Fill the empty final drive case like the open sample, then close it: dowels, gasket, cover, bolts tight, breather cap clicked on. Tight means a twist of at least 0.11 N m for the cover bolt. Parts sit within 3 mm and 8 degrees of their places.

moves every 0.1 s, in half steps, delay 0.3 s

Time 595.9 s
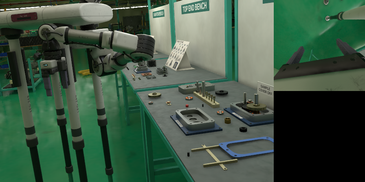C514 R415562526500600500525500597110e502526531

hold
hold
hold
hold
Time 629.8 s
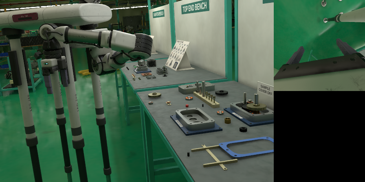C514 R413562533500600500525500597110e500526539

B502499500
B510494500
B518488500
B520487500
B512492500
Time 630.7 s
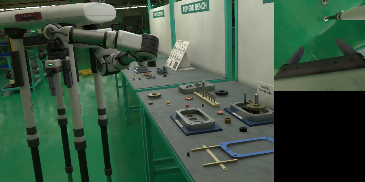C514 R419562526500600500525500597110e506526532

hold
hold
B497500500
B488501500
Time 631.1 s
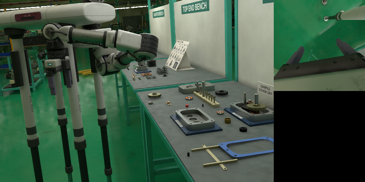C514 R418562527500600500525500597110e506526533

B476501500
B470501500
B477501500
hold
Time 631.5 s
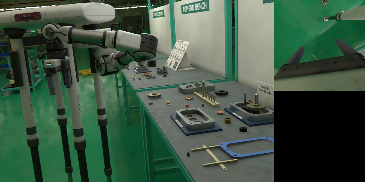C514 R416562528500600500525500597110e501526534

hold
hold
hold
hold
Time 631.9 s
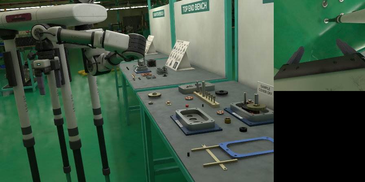C514 R407562531501600500525500597110e495526536

hold
hold
hold
hold
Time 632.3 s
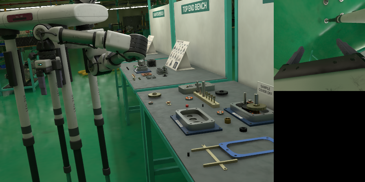C514 R408562530500600500525500597110e495526536

B498504500
B493512500
B490518500
B490518500
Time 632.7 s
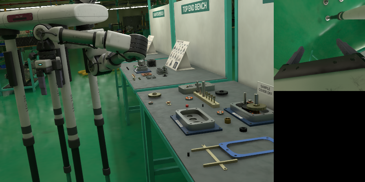C514 R408562530500600500525500597110e495526536

B494510500
hold
hold
hold
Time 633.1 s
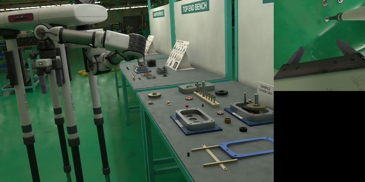C514 R406562538500600500525500597110e494526543

hold
hold
hold
B502499500
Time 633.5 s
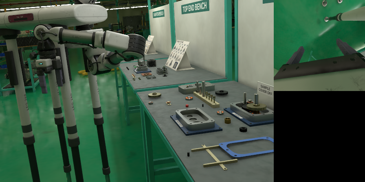C514 R406562538500600500525500597110e493526543

B511496500
B521493500
B523492500
B515494500
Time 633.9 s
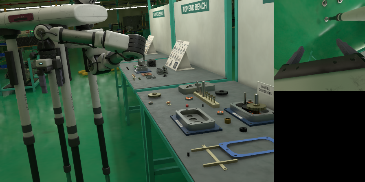C514 R406562537500600500525500597110e495526542

hold
hold
hold
hold
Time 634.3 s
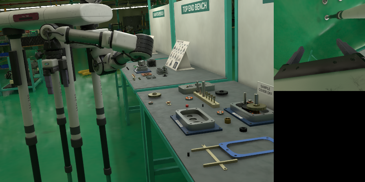C514 R414562532500600500525500597110e501526538

hold
hold
hold
hold
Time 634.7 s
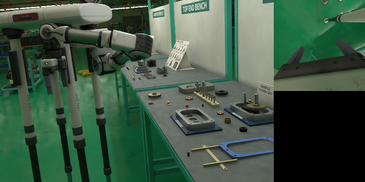C514 R413562533500600500525500597110e500526538

B502499500
B509494500
B517489500
B520487500
B513492500
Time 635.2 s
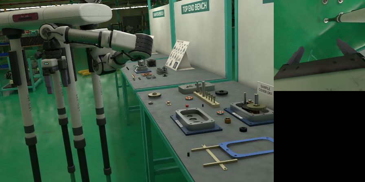C514 R413562533500600500525500597110e501526538

hold
hold
hold
hold
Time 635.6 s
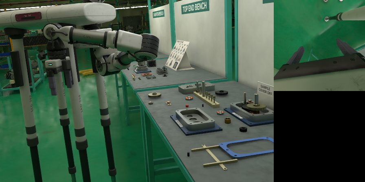C514 R419562526500600500525500597110e506526532

hold
hold
hold
hold
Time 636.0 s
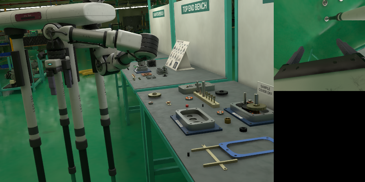C514 R419562527500600500525500597110e506526532

B498501500
B490504500
B481508500
B479508500
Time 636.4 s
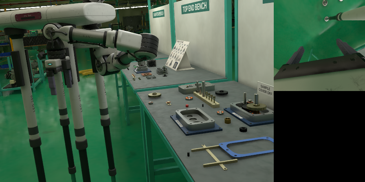C514 R419562527500600500525500597110e506526532

B487505500
hold
hold
hold
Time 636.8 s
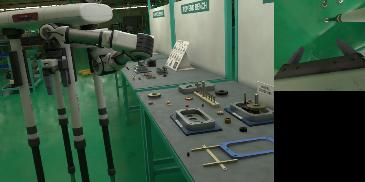C514 R412562532501600500525500597110e499526537

hold
hold
hold
hold
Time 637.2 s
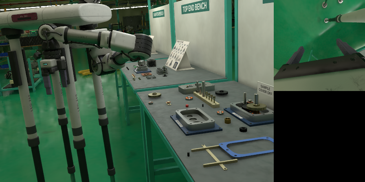C514 R413562531500600500525500597110e500526537

B507497500
B518493500
B524491500
B520493500
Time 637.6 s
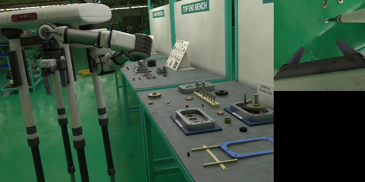C514 R412562531500600500525500597110e500526536

hold
hold
hold
hold
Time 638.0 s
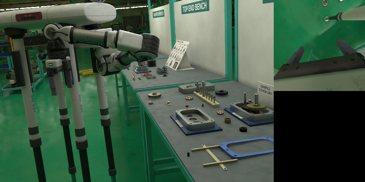C514 R421562526500600500525500597110e507526532

hold
hold
hold
B498501500
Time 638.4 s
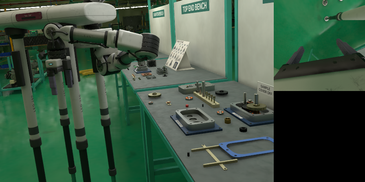C514 R420562526500600500525500597110e507526532

B490505500
B480510500
B477512500
B485508500
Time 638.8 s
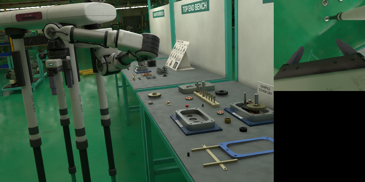C514 R419562527500600500525500597110e507526532

hold
hold
hold
hold
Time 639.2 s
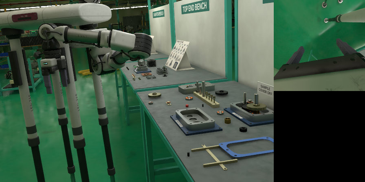C514 R412562533501600500525500597110e500526538

hold
hold
hold
hold
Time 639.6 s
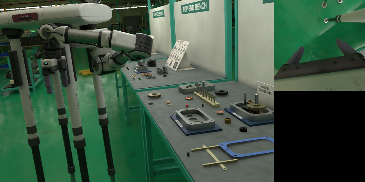C514 R413562532500600500525500597110e500526538

B502499500
B509495500
B519490500
B522488500
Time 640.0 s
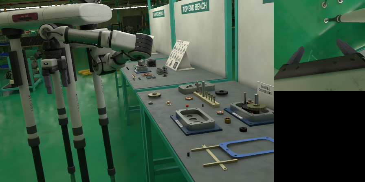C514 R413562532500600500525500597110e501526538

B515492500
hold
hold
hold
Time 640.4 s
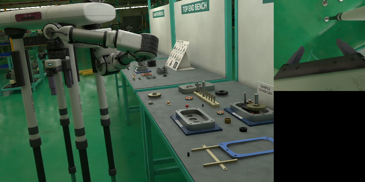C514 R420562526500600500525500597110e507526532

hold
hold
hold
hold
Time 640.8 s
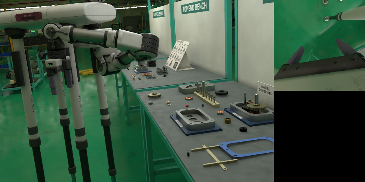C514 R419562526500600500525500597110e507526532

hold
B498501500
B490505500
B480509500
B477511500
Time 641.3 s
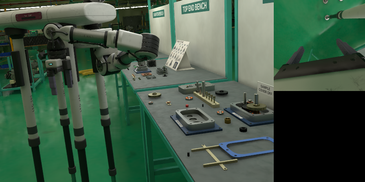C514 R419562527500600500525500597110e507526532

B484508500
hold
hold
hold
